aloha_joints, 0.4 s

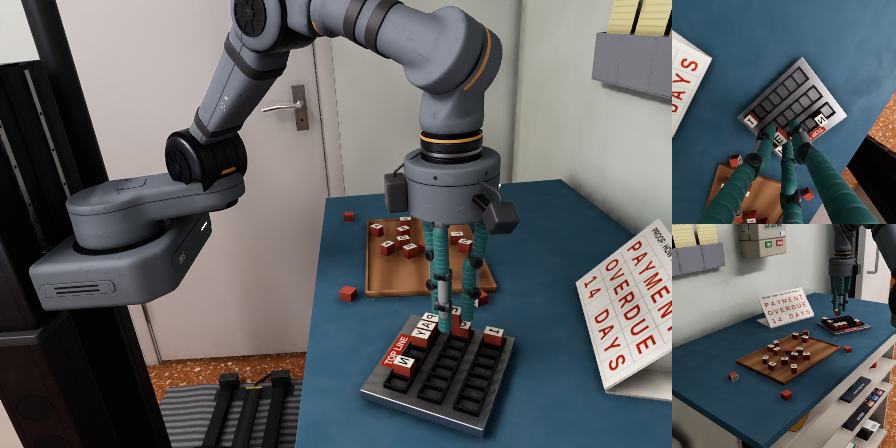R joints -16 53 38 75 -22 79 147, 556 -216 83, 0 1 -100, -46 -89 -1, 26. Torso joints 697. Base. Camera 457 -711 424, -6 92 -39, 100 2 -9
[-0.272, 0.921, 0.667, 1.314, -0.382, 1.384, 2.573, 0.20, 0.697, 0.000, 0.000, 0.000]

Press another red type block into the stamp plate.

[-0.284, 0.950, 0.698, 1.330, -0.365, 1.319, 2.600, 0.00, 0.697, 0.000, 0.000, 0.000]
